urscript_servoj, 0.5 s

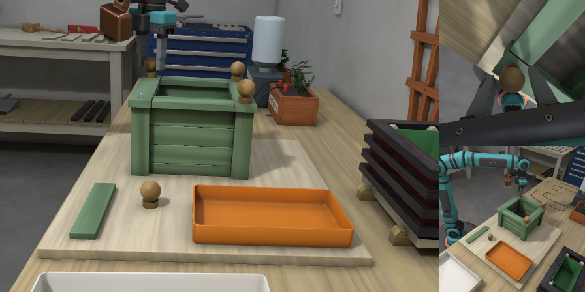R joints -35 -5 94 0 90 167, 507 316 210, 0 0 -100, 74 -67 0, 47. Camera 542 -795 396, 12 94 -33, 99 -10 6
servoj([-0.6155, -0.0817, 1.6451, 0.0016, 1.5763, 2.9232])
rq_move(145)

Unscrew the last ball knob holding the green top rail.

servoj([-0.6152, -0.0825, 1.6654, 0.0017, 1.5566, 2.9228])
